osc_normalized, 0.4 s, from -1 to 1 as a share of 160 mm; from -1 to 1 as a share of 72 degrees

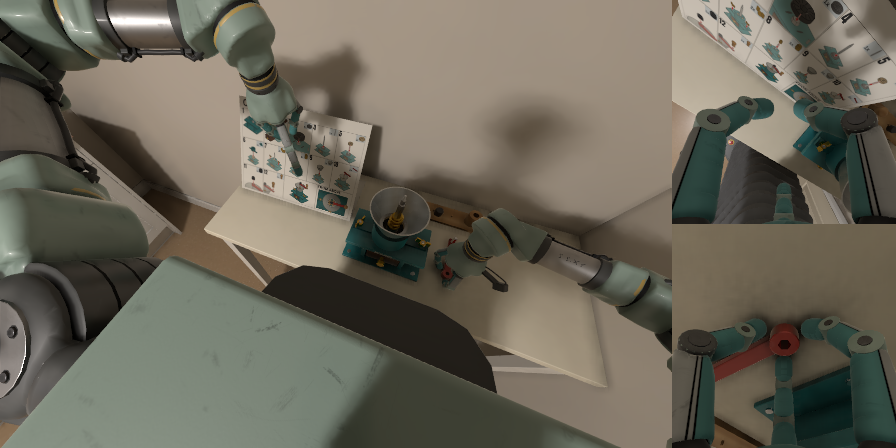R 412 -190 17, 0 0 -100, -46 89 0, 37, tips 0 -27 147, 23 13 146, -23 13 146. L 471 303 300, 31 6 -95, 90 -35 28, 78, tips 0 19 146, 17 -10 147, -90 -52 134. Base. Camera 90 26 637, 49 20 -85, 37 -93 0

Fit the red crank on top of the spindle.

[0.000, 0.000, 0.000, 0.000, 0.000, 0.000, 0.60, 0.000, 0.031, 0.000, -0.030, -0.014, -0.001, 0.021, -0.013, -0.001, 0.000, 0.000, 0.000, 0.000, 0.000, 0.000, -0.11, 0.000, 0.000, 0.000, 0.000, 0.000, 0.000, 0.000, 0.000, 0.000, 0.000, 0.000, 0.000]
